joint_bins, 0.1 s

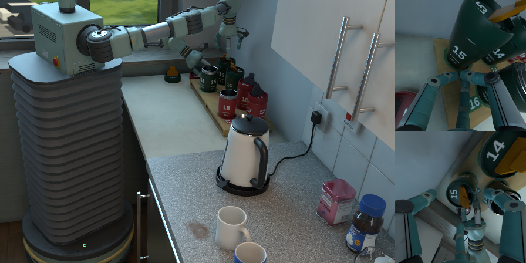R joints 101 20 -101 38 -104 97 2, 714 -238 1061, 20 11 -97, -95 26 -16, 98, tips 0 -57 146, 50 29 147, -50 29 147. L joints 63 -1 -63 55 -124 47 -61, 681 -176 920, 42 -72 -56, -19 -67 72, 7, tips 0 8 141, 3 -13 147, -12 6 146. Torso joints 381. Base. Camera -810 -1651 1827, 60 62 -51, 74 -66 6

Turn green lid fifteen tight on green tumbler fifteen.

124 126 129 123 128 125 127 177 128 128 128 128 128 128 128 128 128 128 127 128 126 129 128 127 46 128 128 128 130 132 128 128 128 128 128 128 128 128
